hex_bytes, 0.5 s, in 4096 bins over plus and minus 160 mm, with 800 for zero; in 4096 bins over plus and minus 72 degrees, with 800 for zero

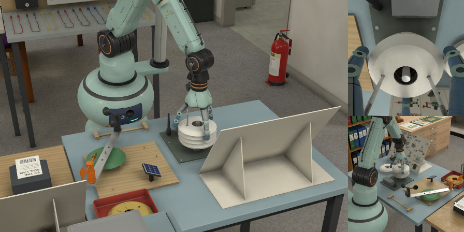R 84 873 1476, -1 100 -2, 99 1 -15, 142, tips 0 -82 147, 72 41 147, -71 41 147. Base. Camera 979, 0 49 87, 100 0 0

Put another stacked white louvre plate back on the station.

8078225398008008000008008008007F48007FD800800800800800800
